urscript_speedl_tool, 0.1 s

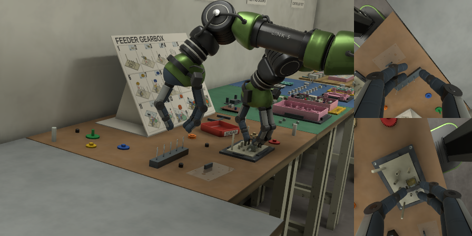R 232 347 1209, 4 100 0, 67 -3 -75, 21, tips 0 -20 145, 12 21 146, -12 16 145. L 29 272 1013, -1 100 0, -97 -1 -24, 23, tips 0 21 145, 12 -19 147, -12 -20 147. Base. Camera 391, 2 25 97, 100 -9 0

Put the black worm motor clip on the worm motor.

speedl(in_tool([0.007, 0.006, 0.020, 0.00, 0.00, 0.00]), a=5) # right
rq_move(241) # right
set_thumb([0.000, 0.000, 0.000]) # right
set_index([0.000, 0.000, 0.000]) # right
set_middle([0.000, 0.000, 0.000]) # right
speedl(in_tool([0.000, 0.000, 0.000, 0.00, 0.00, 0.00]), a=5) # left
rq_move(208) # left
set_thumb([0.000, 0.000, 0.000]) # left
set_index([0.000, 0.000, 0.000]) # left
set_middle([0.000, 0.000, 0.000]) # left
set_base([0.000, 0.000, 0.00])
